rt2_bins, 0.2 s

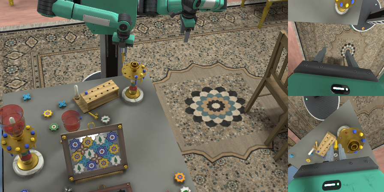R 443 91 1108, -2 0 -100, 16 99 0, 16. L 457 402 1260, 1 0 -100, -99 -14 -1, 65. Base. Camera 1793 104 2298, -66 6 -75, 1 100 7

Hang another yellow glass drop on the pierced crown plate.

0 120 156 134 127 126 134 255 128 128 128 128 128 128 104 128 128 128
